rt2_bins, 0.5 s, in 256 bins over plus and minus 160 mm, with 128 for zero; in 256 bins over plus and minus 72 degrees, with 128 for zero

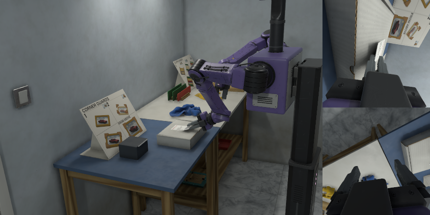R 429 -258 178, 17 -2 -98, 16 99 0, 94. L 500 4 81, 90 10 -42, 42 5 91, 10. Base. Camera -304 1522 757, 52 -80 -31, -84 -53 -5

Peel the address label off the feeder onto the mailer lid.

0 128 128 128 128 128 128 0 115 127 133 128 129 128 227 128 128 128
